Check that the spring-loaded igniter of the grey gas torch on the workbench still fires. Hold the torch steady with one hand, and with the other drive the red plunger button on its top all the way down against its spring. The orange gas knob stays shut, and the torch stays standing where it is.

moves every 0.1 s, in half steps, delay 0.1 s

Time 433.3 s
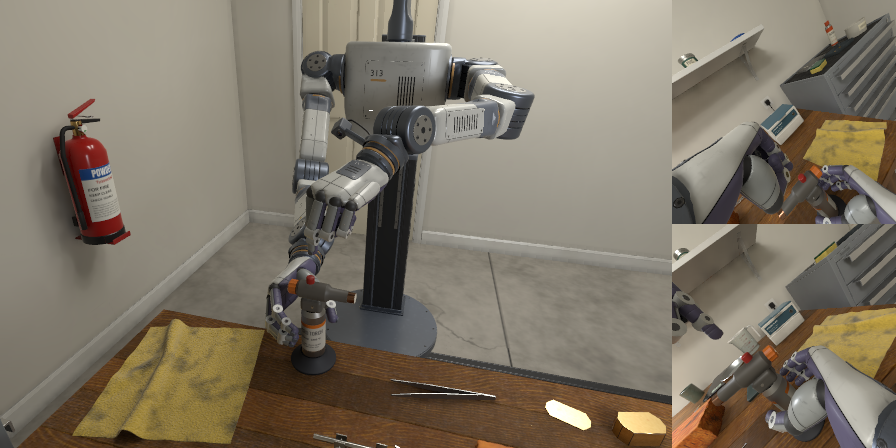C525 R495595376550526417414500448049t515513625i521579626m504577625r488578622l473578609e488580511 L496563378472594481561533572000t521456580i518452625m506456574r490460566l478461560e587527458

R500500500t500504500i500495500m500495500r500495500l500495500 L497510499
Rt500504500i500494500m500495500r500495500l500495500 L499510498
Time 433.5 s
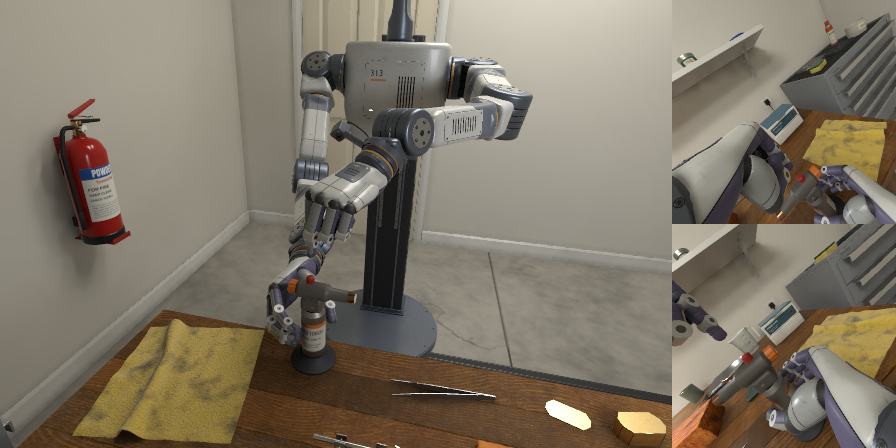C525 R495595376550526417414500449044t515516625i521576626m504574625r488575622l473575609e488580511 L496564378472594481561533572000t521456580i518452625m506456574r490460566l478461560e587527458

Rt500505500i500494500m500495500r500495500l500495500 L499510498
Rt500505500i500494500m500495500r500495500l500495500 L499510498
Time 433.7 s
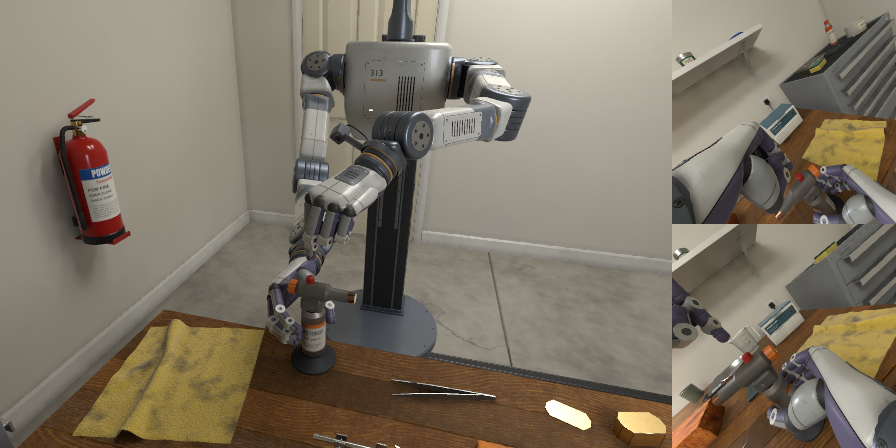C525 R495595376550526417414500449038t515518625i521572626m504571625r488572622l473572609e488580511 L496565377472594481561533572000t521456580i518452625m506456574r490460566l478461560e586527458

Rt500505500i500494500m500495500r500495500l500495500 L499510498
Rt500501500i500494500m500499500r500495500l500495500 L500510500
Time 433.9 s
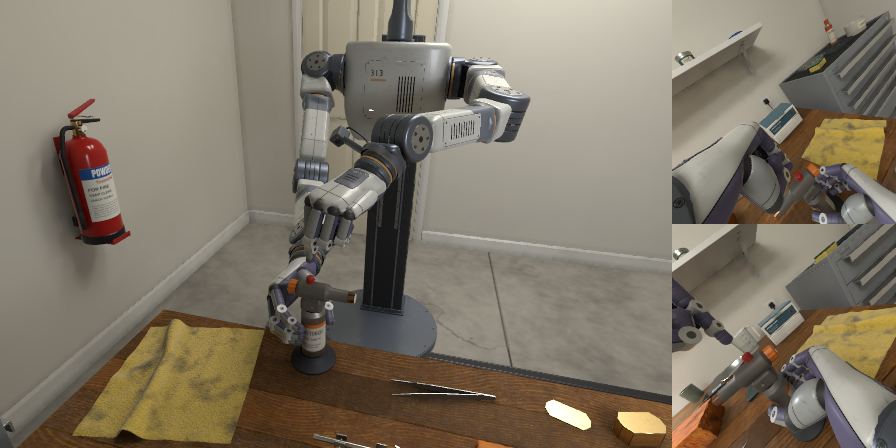C525 R495595376550526417414500449034t515520625i521569626m504569626r488569622l473569609e488580511 L496566377472594481561533572000t521456580i518452625m506456574r490460566l478461560e586528458

Ri500494500r500495500l500495500 L500510500
Rt500505499i500498499m500498499r500499500l500496500 L500508500
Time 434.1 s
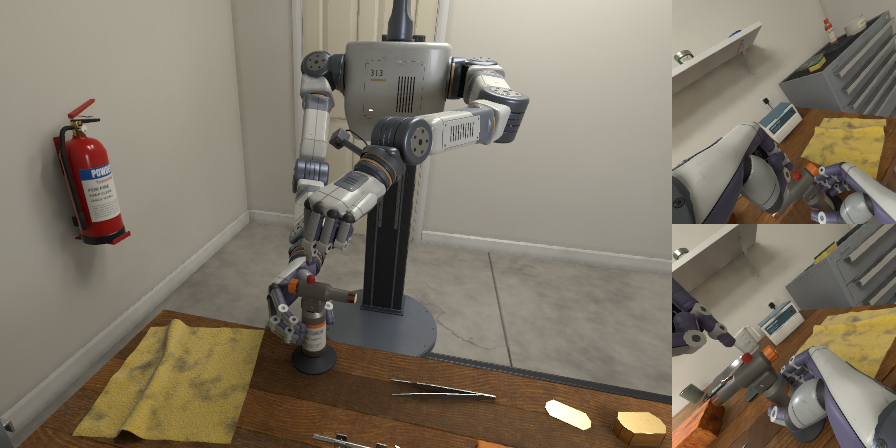C525 R495595376550526417414500449034t515518625i521566626m504568626r488567622l472565609e488580511 L496567377472594481561533572000t521456580i518452625m506456574r490460566l478461560e586529458

Rt501513498i500496499m500496499r500499499 L499506498
Rt501520496i500494498m500495499r500498499 L500506500
